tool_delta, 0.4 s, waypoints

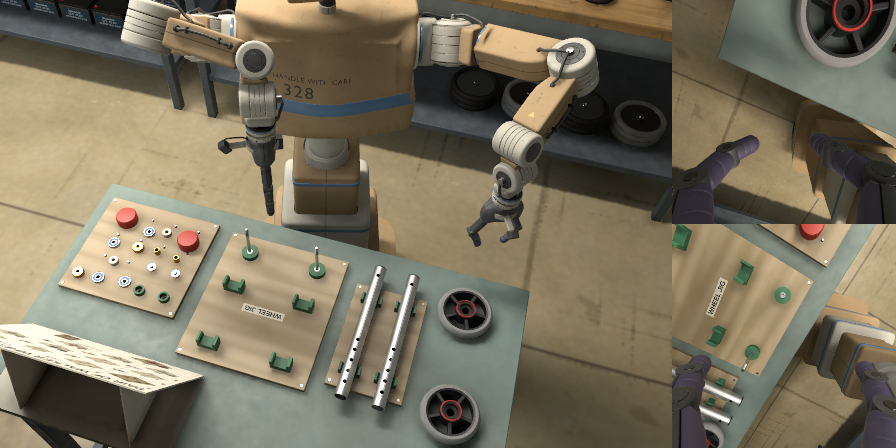R -136 1087 906, -1 100 0, -17 0 99, 126, tips 0 -75 146, 0 74 147. L 370 1244 869, -1 100 0, -99 -1 -17, 45, tips 0 31 146, 0 -30 146. Base. Camera 1344, 1 81 59, 100 -1 0

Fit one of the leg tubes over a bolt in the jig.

R501499500500500500500t500500500i500500500 L500501500500500500501t500500500i500499500 B530467385
